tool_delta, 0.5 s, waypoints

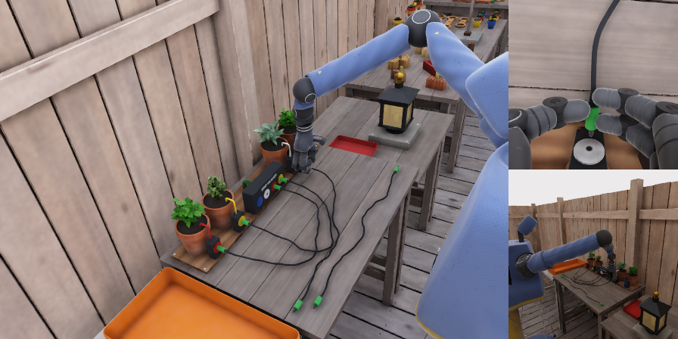R 93 1016 1392, 1 100 0, -55 0 -83, 3, tips 0 -15 159, 15 8 162, -15 13 160. Base. Camera 1913, -7 58 81, 99 12 0

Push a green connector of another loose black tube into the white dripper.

R495500494500500504497t500521486i500480487m500484490 B500500500
